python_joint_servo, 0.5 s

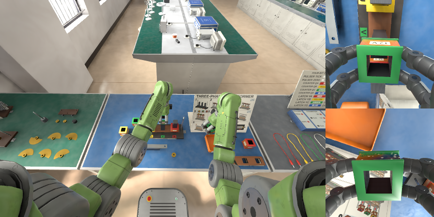R joints 15 -12 59 67 119 150 -10, 474 -299 1003, 0 1 -100, -40 92 1, 45, tips 18 -32 134, 18 29 130, -18 29 130, -18 -32 131. L joints -24 11 54 40 132 132 -25, 547 -5 1010, 0 0 -100, 100 0 0, 45, tips 18 30 146, 18 -31 146, -18 -31 146, -18 30 146. Torso joints 836. Base. Head 0 52. Camera 110 -1 1676, 61 0 -79, 0 -100 0
right.servo_j([0.258, -0.216, 1.026, 1.168, 2.076, 2.613, -0.170])
right.gripper.move(0.045)
right.move_thumb(0.018, -0.032, 0.134)
right.move_index(0.018, 0.029, 0.130)
right.move_middle(-0.018, 0.029, 0.130)
right.move_ring(-0.018, -0.032, 0.131)
left.servo_j([-0.411, 0.200, 0.938, 0.690, 2.297, 2.305, -0.438])
left.gripper.move(0.045)
left.move_thumb(0.018, 0.030, 0.146)
left.move_index(0.018, -0.031, 0.146)
left.move_middle(-0.018, -0.031, 0.146)
left.move_ring(-0.018, 0.030, 0.146)
torso.move(0.836)
base.move(0.000, 0.000, 0.000)
head.move(0.000, 0.909)

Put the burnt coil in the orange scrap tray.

right.servo_j([0.454, -0.081, 0.663, 1.242, 2.309, 2.292, 0.186])
right.gripper.move(0.030)
right.move_thumb(0.018, -0.019, 0.129)
right.move_index(0.018, 0.010, 0.122)
right.move_middle(-0.018, 0.012, 0.125)
right.move_ring(-0.018, -0.011, 0.122)
left.servo_j([-0.410, 0.196, 0.938, 0.695, 2.300, 2.302, -0.437])
left.gripper.move(0.030)
left.move_thumb(0.018, 0.009, 0.139)
left.move_index(0.018, -0.001, 0.136)
left.move_middle(-0.018, -0.001, 0.136)
left.move_ring(-0.018, 0.001, 0.137)
